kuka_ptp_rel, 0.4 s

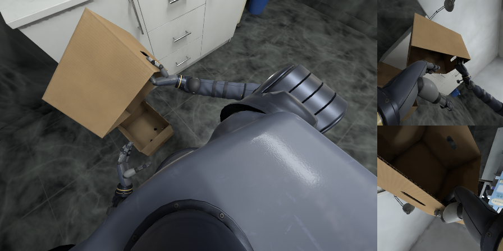R joints 5 48 -34 106 23 30 -120, 529 -180 715, 69 14 71, 19 91 -37, 0, tips 16 37 124, 21 48 125, 4 50 123, -12 49 121, -27 48 108. L joints -32 26 -19 103 -22 44 112, 291 75 551, 9 -99 7, -96 -11 -24, 96, tips 15 12 123, 21 -106 124, 4 -106 125, -13 -107 122, -28 -104 102. Torso joints 412. Camera 93 -36 1097, 28 -23 -93, -64 -77 0

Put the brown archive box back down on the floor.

R: PTP_REL {A1 0.03, A2 0.82, A3 5.48, A4 5.94, A5 6.86, A6 -19.75, A7 3.97}
